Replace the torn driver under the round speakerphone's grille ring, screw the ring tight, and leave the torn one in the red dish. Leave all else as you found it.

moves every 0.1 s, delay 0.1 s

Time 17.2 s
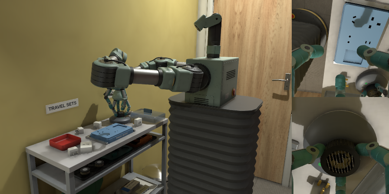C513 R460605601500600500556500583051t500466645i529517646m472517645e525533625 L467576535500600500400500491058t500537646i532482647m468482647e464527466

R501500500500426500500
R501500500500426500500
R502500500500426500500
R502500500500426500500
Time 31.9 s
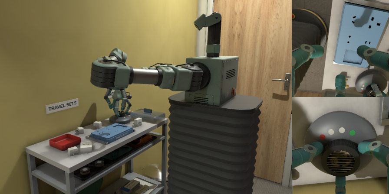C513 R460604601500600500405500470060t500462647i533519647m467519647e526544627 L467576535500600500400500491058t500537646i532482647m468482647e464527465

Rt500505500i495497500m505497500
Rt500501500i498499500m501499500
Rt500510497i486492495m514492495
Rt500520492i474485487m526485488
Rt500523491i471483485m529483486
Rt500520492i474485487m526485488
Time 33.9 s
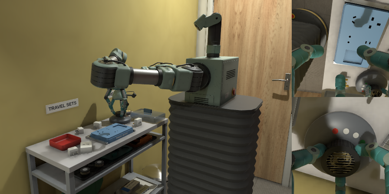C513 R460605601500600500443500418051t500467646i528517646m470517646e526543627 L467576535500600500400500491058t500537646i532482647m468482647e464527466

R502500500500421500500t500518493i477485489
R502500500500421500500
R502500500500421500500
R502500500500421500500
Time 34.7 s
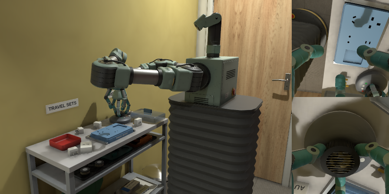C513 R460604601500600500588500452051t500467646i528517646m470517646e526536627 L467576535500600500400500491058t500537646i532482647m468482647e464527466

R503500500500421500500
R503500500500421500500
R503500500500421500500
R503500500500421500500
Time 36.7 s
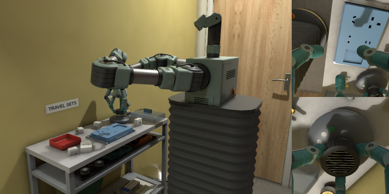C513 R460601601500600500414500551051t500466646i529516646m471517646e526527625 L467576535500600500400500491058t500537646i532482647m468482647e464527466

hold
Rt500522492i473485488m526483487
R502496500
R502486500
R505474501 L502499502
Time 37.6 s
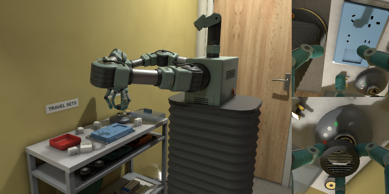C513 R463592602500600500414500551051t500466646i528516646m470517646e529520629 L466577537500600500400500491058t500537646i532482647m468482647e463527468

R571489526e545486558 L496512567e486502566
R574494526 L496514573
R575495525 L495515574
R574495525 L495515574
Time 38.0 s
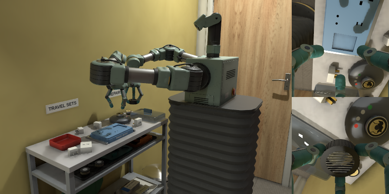C513 R483587610499600500414499551051t500466646i528516646m470517646e542514647 L464580555501600499400501491058t500537646i532482647m468482647e458528486

R572496524 L495515574
R566496522i475485488 L496516574501501501500
R554497518 L496517573
R540498513 L496518569
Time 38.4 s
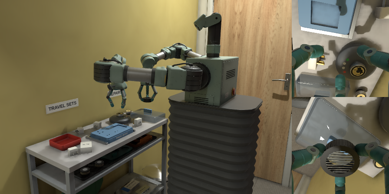C513 R504585617499600500414499551051t500466646i528516646m470517646e558511661 L462585578501600499400501491058t500537646i532482647m468482647e457530508

R524498508 L497517557
L497514543
L498508526
hold
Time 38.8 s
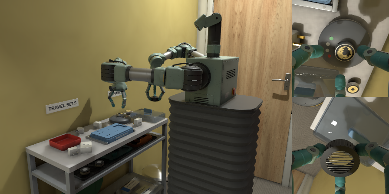C513 R514585621499600500414500551051t500466646i528516646m470517646e567510666 L460591598500600499400500492058t500537646i532482647m468482647e461532527

hold
hold
hold
hold
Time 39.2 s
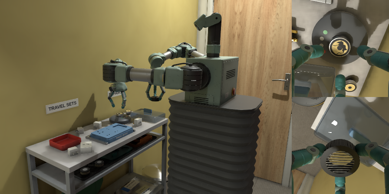C513 R515585621500600500414500551051t500466646i528516646m470517646e567510666 L460592601500600500400500492058t500537646i532482647m468482647e462533530

L501499499
R500499498
R499499498 L500500498
hold
R500499498
hold
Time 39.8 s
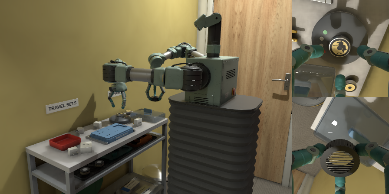C513 R514585621500600500414500551051t500466646i528516646m470517646e566510666 L460592601500600500400500492058t500537646i532482647m468482647e462533530

hold
R501499499 L502508499
L502518499
L502526499
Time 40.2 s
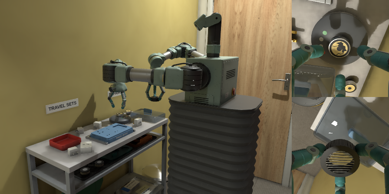C513 R514585621500600500414500551051t500466646i528516646m470517646e566510666 L460593601500600500400500492058t500537646i532482647m468482647e462533530

L501528499
L501526499
L501522499
L501515499
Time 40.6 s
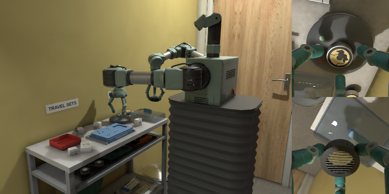C513 R514585621500600500414500551051t500466646i528516646m470517646e566510666 L460602601500600500400500492058t500537646i532482647m468482647e462539530

L501507499
hold
Lt500496500i496502500m504502500
Lt500489500i490505500m510506500
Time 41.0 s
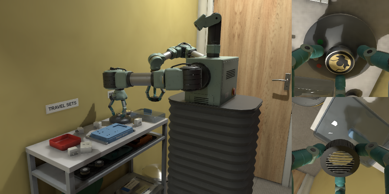C513 R514585621500600500414500551051t500466646i528516646m470517646e566510666 L460605601500600500400500492058t500537646i532482647m468482647e462542530

Lt500492498i489506497m511506497
Lt500499500i498501500m502501500
Lt500498500i497502499m503502499
Lt500486496i482510493m518510493
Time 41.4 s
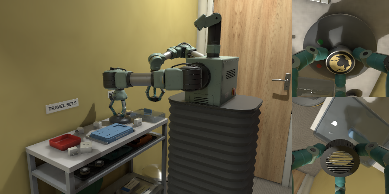C513 R514585621500600500414500551051t500466646i528516646m470517646e566510666 L460605601500600500400500492043t500530646i526485646m474485646e462542530

Lt500474489i468518482m532518482
Lt500469484i463522474m537521474
Lt500472486i466520477m534520477
Lt500475488i468518480m532518480
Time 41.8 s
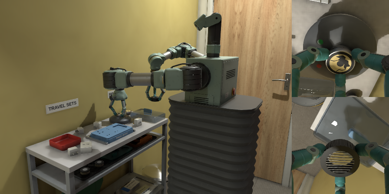C513 R514585621500600500414500551051t500466646i528516646m470517646e566510666 L460605601500600500400500492038t500527646i523487646m477487646e462542530

Lt500477489i470517482m530517482
Lt500478490i471516483m529517483
Lt500479490i472515484m528516484
Lt500479491i473515485m527516485
hold
L501497499t500480491
L501488499m527515485
L500476498
L497460492500499500500
L492451484
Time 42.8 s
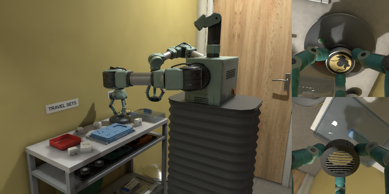C513 R514585621500600500414500551051t500466646i528516646m470517646e566510666 L460603601500600500400500492038t500527646i523487646m476486646e462540530

L483455469
L474467456500499500500
L467481445
L463491440500498500500
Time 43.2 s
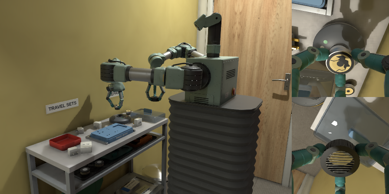C513 R514585621500600500414500551051t500466646i528516646m470517646e566510666 L457591596500600500400500491038t500527646i523487646m476486646e460531523

L462496438
L462498438i473514485
L463498438500499500500
L463498438
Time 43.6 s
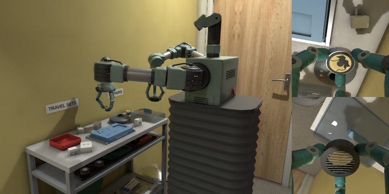C513 R514585621500600500414500551051t500466646i528516646m470517646e566510666 L444588575500600500401500489038t500527646i523487646m476486646e457530505

L463498438499498500500
L462498438
L462499438
L462498439
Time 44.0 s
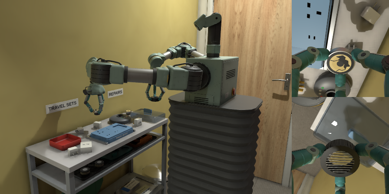C513 R514585621500600500414500551051t500466646i528516646m470517646e566510666 L432588556500600500401500488038t500527646i523486646m476486646e458529490

L463498439500499500500
L463498439500498501500
L463500439
Ri475484489 L463501439
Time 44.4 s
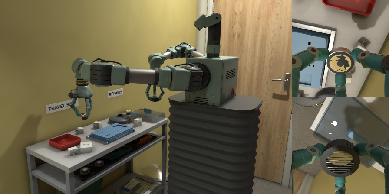C513 R514585621500600500414500551051t500466646i528516646m470517646e566510666 L421588537500600500401500486038t500527646i523486646m476486646e460529478

L465506441
L467510445500499500500
L474514456
L481515467
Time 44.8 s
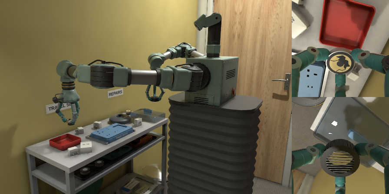C513 R514585621500600500414500551051t500466646i529516646m471517646e566510666 L409590518500600500401500485038t500527646i523486646m476486646e462530470

L490511480
L496505490499500501500
hold
Rt500521493i476485489m525484488
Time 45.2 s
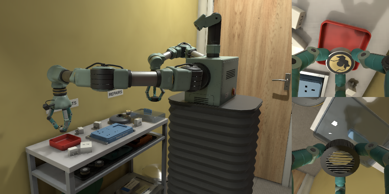C513 R514585621500600500414500551051t500466646i529516646m471517646e566511666 L404594510500600500401500485038t500527646i523486646m476486646e462532469

hold
hold
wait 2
L502497502
Rt500521492i477486489m524484488
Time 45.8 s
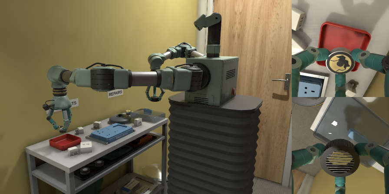C513 R514585621500600500414500551051t500466646i529516646m471517646e566510666 L404594509500600500401500485038t500527646i523486646m476486646e462532469

hold
hold
hold
L500507503
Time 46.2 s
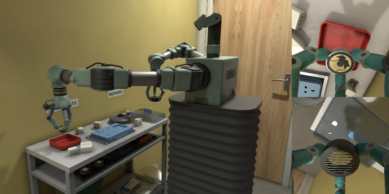C513 R514585621500600500414500551051t500466646i529516646m470516646e566510666 L404594510500600500401500485038t500527646i523486646m476486646e462532469

Ri476486489m525484488 L498516506
L497523508
L497524508
L498522506
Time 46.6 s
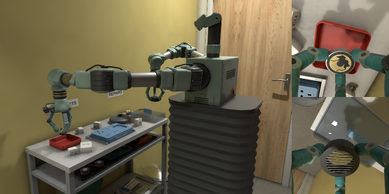C513 R514585621500600500414500551051t500466646i529516646m470516646e566510666 L403598511500600500401500485038t500527646i523486646m476486646e462534471

L500519503
L501518501
L502517500
L502517500
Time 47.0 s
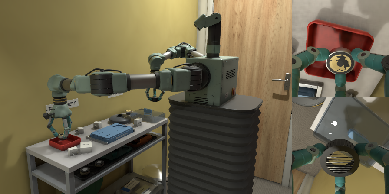C513 R514585621500600500414500551051t500466646i529516646m470516646e566510666 L402606512500600500401500485038t500527646i523486646m476486646e461537473

L502516500t500485494i479510490m521512490
L502511500t500495498i492504497m508504497
Lt500501500i501500500m499500500
Lt500502500i502499500m499499500
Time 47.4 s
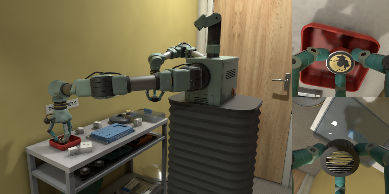C513 R514585621500600500414500551051t500466646i529516646m470516646e566510666 L402611512500600500401500485039t500528646i524486646m476486646e461540473

Lt500503500i503499500m498499500
Lt500503500i503498500m497498500
Lt500503500
Li502498500m497498500
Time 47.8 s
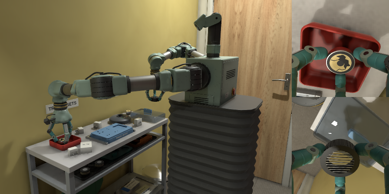C513 R514585621500600500414500551051t500466646i529516646m470516646e566510666 L402611512500600500401500485047t500532646i527484646m473485646e461540473

Li502499500
Lt500501500
hold
Lt500501501
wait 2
L501487500500498500500
L502475501501496500500
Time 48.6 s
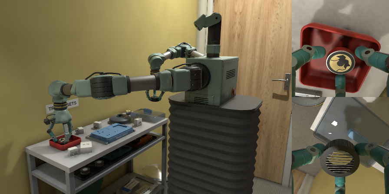C513 R514585621500600500414500551051t500466646i529516646m470516646e566510666 L402611512500600500401500485052t500534647i529483646m470483646e461540473

L504457505501493500500
L509447512501491501500
L517449527500489501500
L526460542500488500500
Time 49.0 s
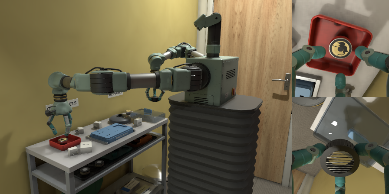C513 R514585621500600500414500551051t500466646i529516646m470516646e566510666 L403602514500600501402500479052t500534647i529483646m470483646e461536472

L533476555500488500500
L537488561501488500500
L538495564501488500500
L539498564501487500500
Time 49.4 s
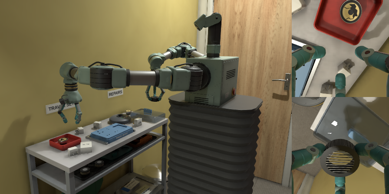C513 R514585621500600500414500551051t500466646i529516646m470516646e566510666 L412592530499600501406499465052t500534647i529483646m470483646e460531476

L539498564501487500500
L539498565501487500500
L539499565501488500500
L539498565501488500500
